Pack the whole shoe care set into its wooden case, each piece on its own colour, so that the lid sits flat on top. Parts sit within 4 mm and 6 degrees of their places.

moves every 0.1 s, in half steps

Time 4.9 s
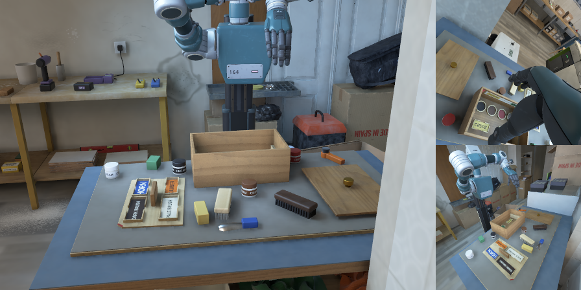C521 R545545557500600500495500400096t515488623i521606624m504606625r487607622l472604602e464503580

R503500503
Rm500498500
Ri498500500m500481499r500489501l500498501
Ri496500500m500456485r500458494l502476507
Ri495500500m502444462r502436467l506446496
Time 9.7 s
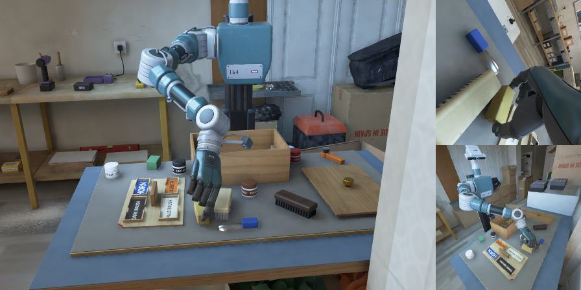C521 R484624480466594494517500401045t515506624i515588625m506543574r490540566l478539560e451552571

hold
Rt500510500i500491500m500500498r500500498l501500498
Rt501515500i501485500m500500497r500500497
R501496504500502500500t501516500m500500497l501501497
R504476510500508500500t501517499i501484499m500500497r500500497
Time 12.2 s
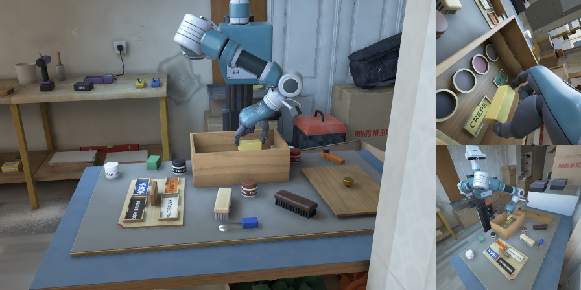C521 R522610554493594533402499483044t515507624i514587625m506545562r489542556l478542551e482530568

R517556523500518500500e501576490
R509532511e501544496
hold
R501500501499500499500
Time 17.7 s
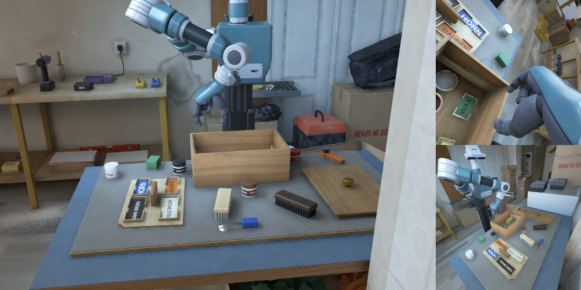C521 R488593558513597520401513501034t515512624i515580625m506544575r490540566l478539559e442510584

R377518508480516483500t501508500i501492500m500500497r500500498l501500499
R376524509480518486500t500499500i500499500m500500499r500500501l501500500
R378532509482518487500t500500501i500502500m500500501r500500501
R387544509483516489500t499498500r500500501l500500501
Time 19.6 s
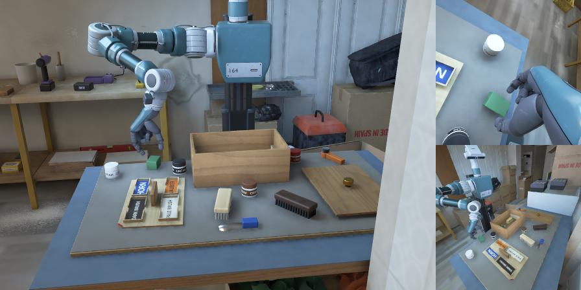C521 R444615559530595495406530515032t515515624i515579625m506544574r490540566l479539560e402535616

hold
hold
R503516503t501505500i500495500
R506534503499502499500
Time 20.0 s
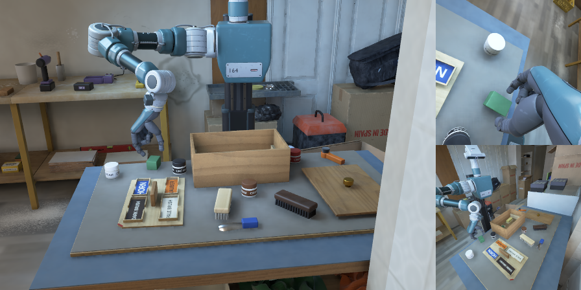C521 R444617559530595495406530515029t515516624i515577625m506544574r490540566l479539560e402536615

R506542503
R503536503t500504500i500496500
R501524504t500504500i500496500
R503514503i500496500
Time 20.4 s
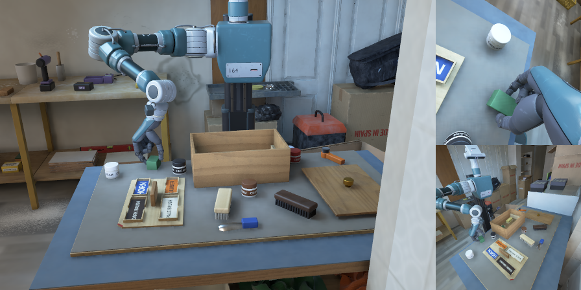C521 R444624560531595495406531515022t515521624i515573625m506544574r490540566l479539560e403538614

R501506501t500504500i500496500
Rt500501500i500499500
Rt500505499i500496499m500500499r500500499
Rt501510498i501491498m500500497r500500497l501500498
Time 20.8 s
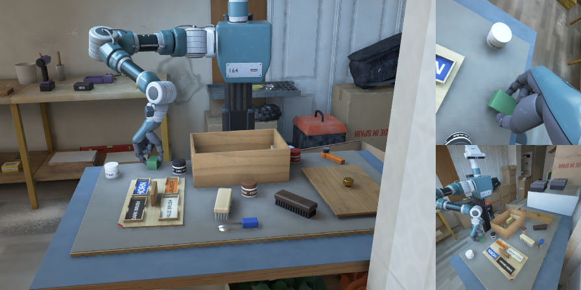C521 R444625559531595495406531515020t515523624i515571625m506544574r490540566l479539560e403539614

Rt501514497i501487497
Rm500500497r500500497l501500497
R504494501500498500500t501514497i501487497m500500497r500500497l501500497
R510474501500490500500m500500497
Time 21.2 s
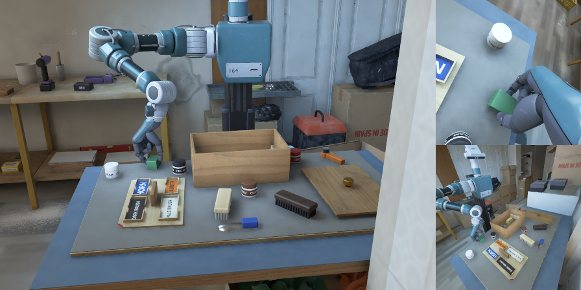C521 R444624559531595495406531514018t515524624i515570625m506544570r490540562l479539556e403539614

R518448499501478501500m500500497r500500497l500500498
R531422494500464503500i502486497m500500497r500500497l500500498e503470503
R544406490500452503500e506460500
R555406487499446501500m500500497r500501497l500501498e511458494
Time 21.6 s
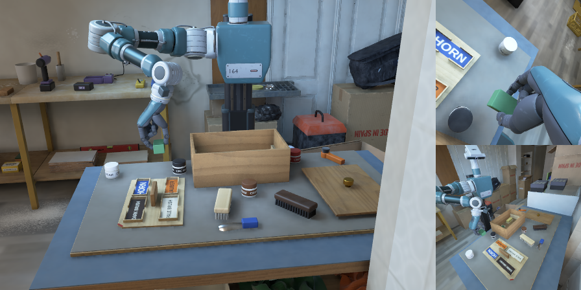C521 R451607558530595504405530488018t515524624i515570625m506544566r490540559l479539554e403533614

R562416483499444501500e515464484
R569432478500442503500m500500497l500501498
R573442474500440503500
R578452473500440500500m500501498r500501499l500501499
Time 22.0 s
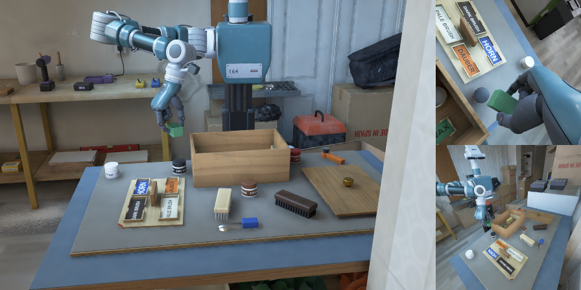C521 R465594553524596515419529450018t515524624i515570625m506544563r490541557l478540552e408525608

R582460471500440500500
R586472473499440501500e541474456
R589486476499440501500r499502499l500501499
R588510483497440500500
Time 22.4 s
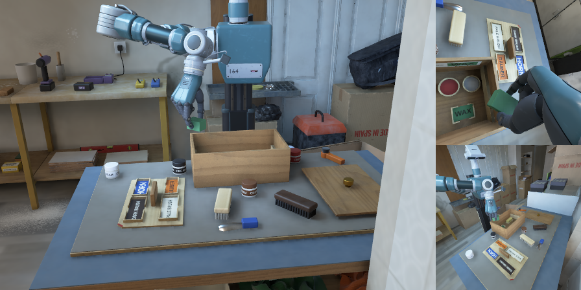C521 R482589548515596524447528420018t515524624i515570625m506545563r490542556l478542551e417520599

R582536494497440500500
R565564508499442499500
R548582520499444499500
R530592527499448499500e500544486
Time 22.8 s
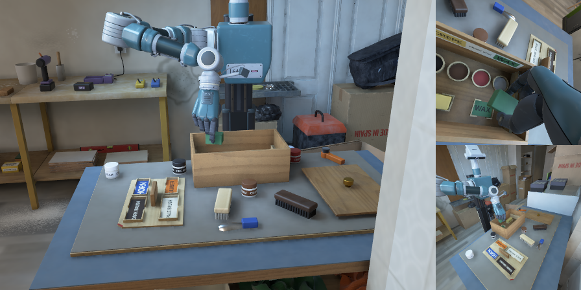C521 R494603549504596527485527405018t515524624i515570625m506545563r490543556l478542551e422526591

R519590530497454500500e493542493
R511576528497464500500e492538497
R507558524499476499500e496532499
R503532514499488499500
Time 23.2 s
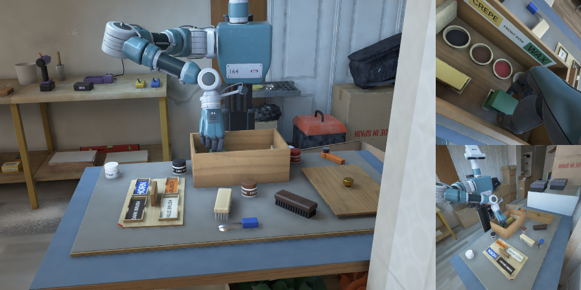C521 R496618554498597526508526404018t515524624i515570625m506545563r490543556l478542551e422533590

hold
R501500501500500500500
hold
hold
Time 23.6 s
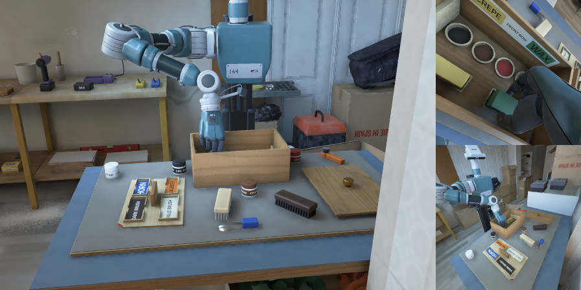C521 R496618554498597526508526404018t515524624i515570625m506545563r490543556l478542551e422534590

hold
R501502501
R500508500
R500512500
R501510501
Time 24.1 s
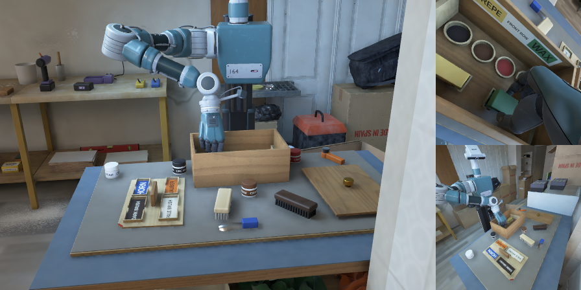C521 R496620554498597526508526404018t515524624i515570625m506545563r490543556l478542551e422535590

R503510503
R503510503
R501510501
R501510501
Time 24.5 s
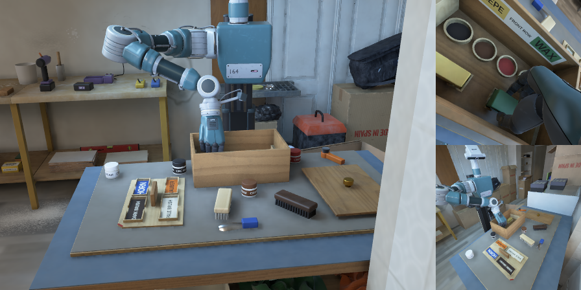C521 R496622554498597526508526404018t515524624i515570625m506545563r490543556l478542551e422536589

R501510501
R501510501
hold
R501498501
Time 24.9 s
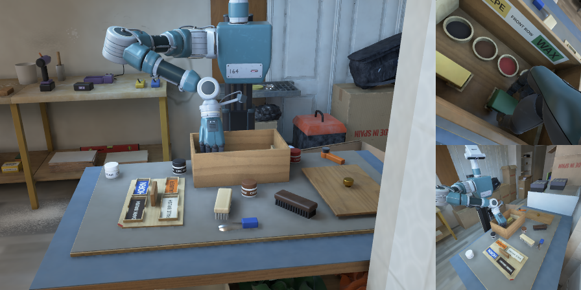C521 R496623554498597526508526404018t515524624i515569625m506545563r490543556l478542551e422537589

hold
hold
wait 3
R503500503t500509498i501492498
R503502503t500502500i500498500
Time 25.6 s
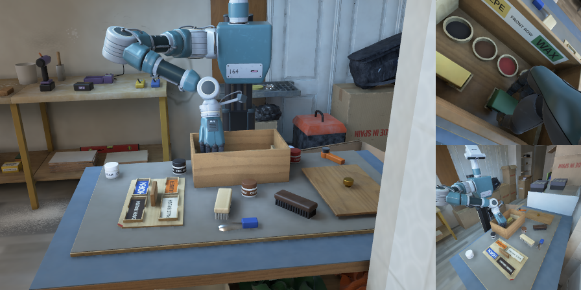C521 R496623554498597526508526404018t515524624i515570625m506545563r490543556l478542551e422537589

R503500503t500499500i500501500
Rt500499500i500501500
R501498501t500498500i500502500
R501492499t500498500i500502500
R499468493t500493500i500507500m500499503r500499502l500499501
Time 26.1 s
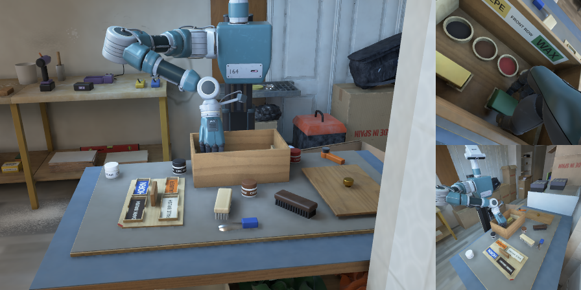C521 R496623554498597526508526404022t515521624i515572625m506545563r490543556l478542551e422537589

R494442486t500489500i500511500m500499506r501497503l501497503
R484412476m500500507r500499505l500499504
R473392470499500501500m500500506r500499504l501499503
R450390471496500504500m500500506r500501505l501499506
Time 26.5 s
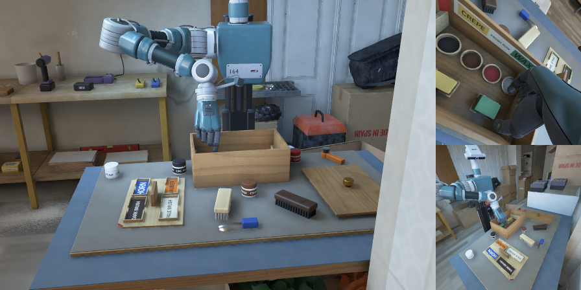C521 R492606549498597525508525404037t515511624i515583625m506544570r490541560l478540554e419529594

R428404473490498507500r500499505l501499504e459464561
R402438479487496510500r500499504l500500504
R384476489485496513500m500500501r500500502l500500502
R377510496482498513500r500500501
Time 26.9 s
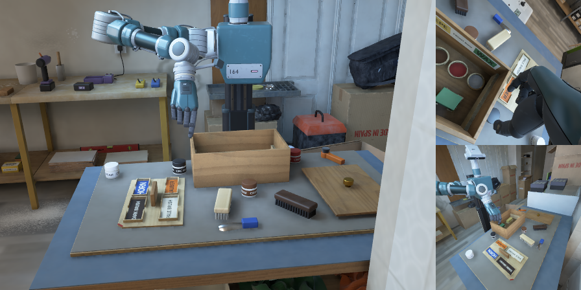C521 R472593544492598517509518402038t515510624i515583625m506544574r490540565l478539559e408526608

R377530502480498514500r500500501
R380538505480498514500e452546591
R381540506480498514500e459542595
R381540506480498514500
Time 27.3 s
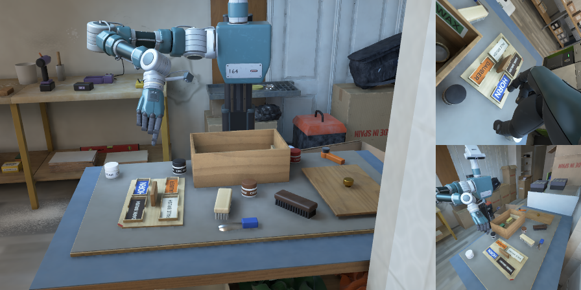C521 R446600544482598503509505401038t515510624i515583625m506544574r490540566l479539560e398535627

R383542505482500513500
R388544505487500510500
R401542503490500507500
R425540502
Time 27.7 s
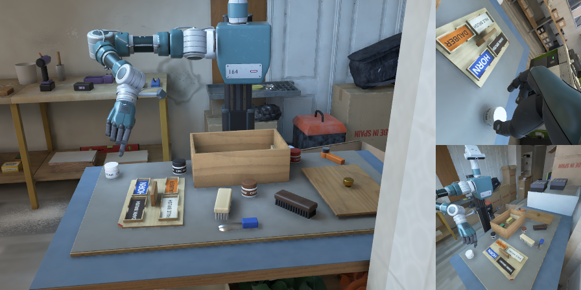C521 R422609544476597493510496401038t515510624i515583625m506544574r490540566l479539560e394544642

R448534502
R473520502
hold
hold
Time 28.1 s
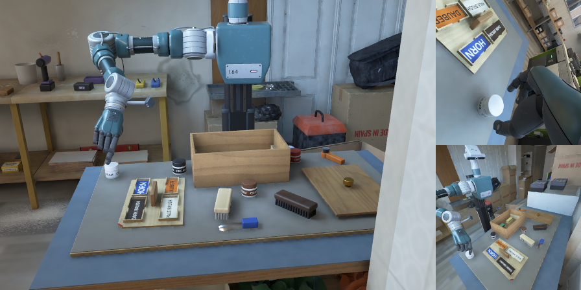C521 R414614544475597493510495401038t515510624i515583625m506544574r490540566l479539560e394545645

hold
hold
R503512500t500502500i500497500
R504528499t500505500i500495500
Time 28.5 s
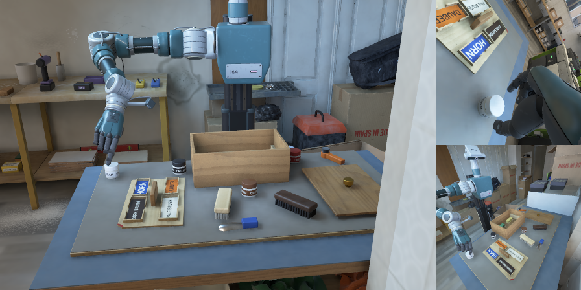C521 R415616544475597493509495401037t515511624i515582625m506544574r490540566l479539560e394545644

R504534499i500495500
R503528500t500504500i500495500
R501518501t500504500i500495500
R503510503i500495500
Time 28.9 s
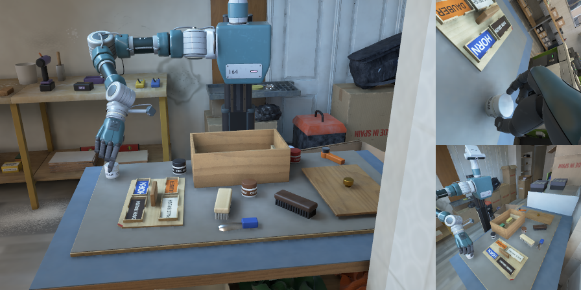C521 R415621543475597493509495401028t515516624i515575625m506543574r490540566l479539560e394545642

R503504503t500504500i500495500
Rt500504500i500496500
Rt500504500i500496500
Rt500502500i500498500
Rt501508498i501491498m500500499r500500498l500500499
Rt501515497i502485497m500500497r500500497l501500497
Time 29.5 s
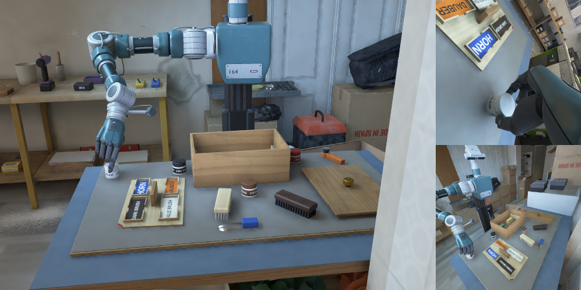C521 R415622543475597493509495401023t515519624i515571625m506543573r490540565l478539559e394545642

R504494501t501517497i502483496
R511474506t501517497i502483496m500500497r500500497l501501497
R524446507t501518497m500500497r500500497l501501497
R547420510500498500500i502483496m500500497
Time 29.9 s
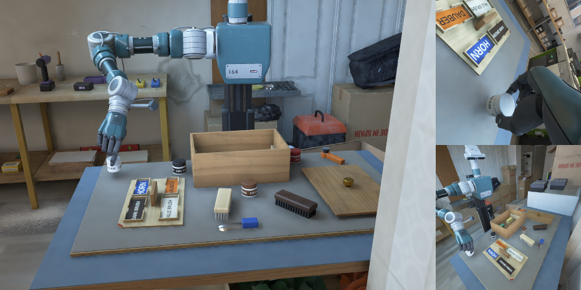C521 R418615544475597492509495401022t515520624i515571625m506544569r490540561l479540555e394545643

R569406510501494501500m500500497r500500497l500500498
R588408508501490501500t501517496m500500497l500500498
R602420505500484500500
R613436502500480500500m500500497r500501497l500501498
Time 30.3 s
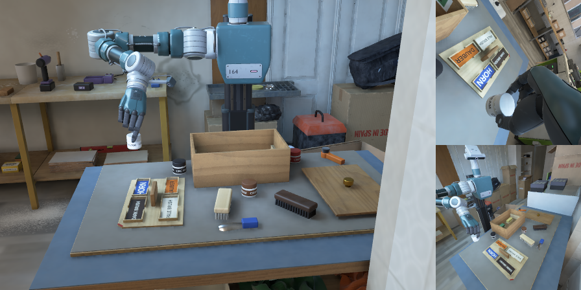C521 R436597545476596490518495402022t515520624i515571625m506544566r490540559l479540553e394542641

R619448502500478500500
R624460499500476500500
R626466498500474500500m500501498r499501499l500501499
R626472498500474500500e532458419
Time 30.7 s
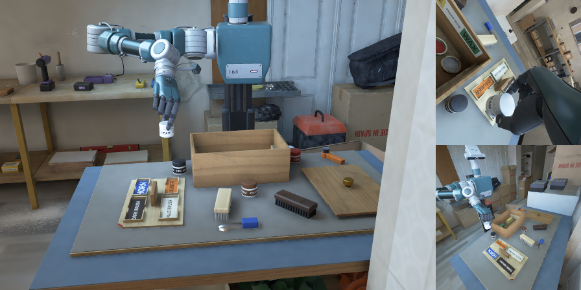C521 R462589544477596486535495407022t515520624i515571625m506544563r490541557l478541551e398536626

R626474498500476500500e539458415
R627486494500476500500r500502499e548466409
R620506490501476499500e551482412
R589548478501478499500e544508428
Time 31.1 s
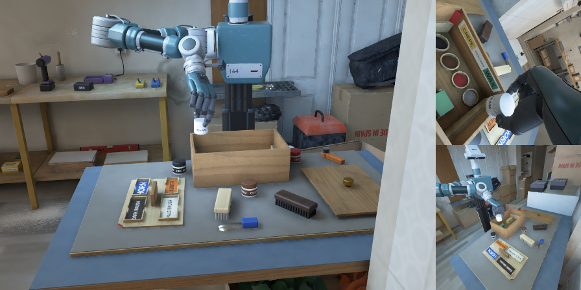C521 R487588542480596483551496414022t515520624i515571625m506545563r490543556l478542551e409529607

R552588470499482499500e531534446
R517608469499488499500
R498602473499494499500
R493584479
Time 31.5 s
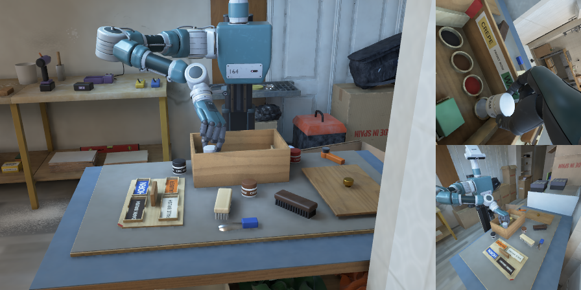C521 R491609536481597482557495418022t515520624i515571625m506545563r490543556l478542551e414537598

R494562486
R497534492
hold
hold
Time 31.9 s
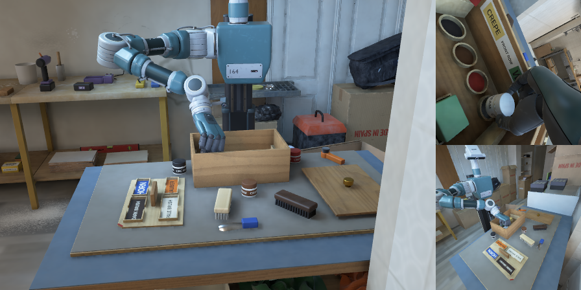C521 R490615534481596481557495418022t515520624i515571625m506545563r490543556l478542551e414542596

hold
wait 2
R500502503
R500508503
R501510504
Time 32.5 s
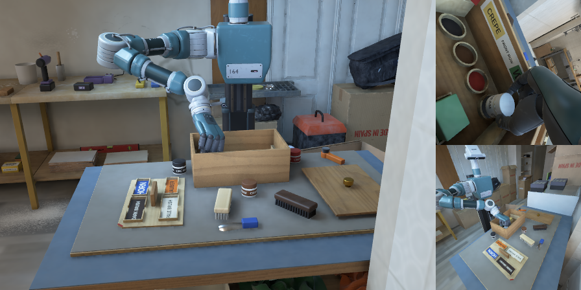C521 R490616534481596481557495418022t515520624i515571625m506545563r490543556l478542551e414542596

R503510503
R501510501
R501510501
R503510503
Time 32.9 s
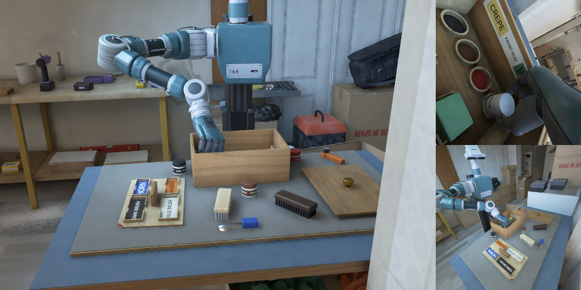C521 R489618534481596481557495418022t515520624i515571625m506545563r490543556l478542551e414544596

R503510503
R503510503
R501508501
R501498501
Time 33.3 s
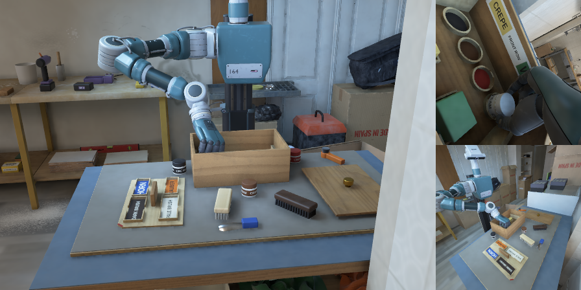C521 R490620534481596481557495418023t515520624i515571625m506545563r490543556l478542551e415545596

hold
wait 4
Rt502516497i502484496
R503500503t501508499i501492499
R503502503t500499500i500501500
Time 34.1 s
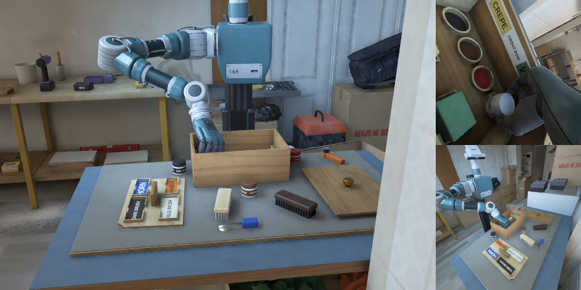C521 R489620534481596481557495418023t515520624i515571625m506545563r490543556l478542551e415545596

hold
R501500501t500498500i500502500
R501496501t500498500i500502500
R506492503t500497500i500503500
R520480508t500492500i500509500m500499505r500499502l501498502
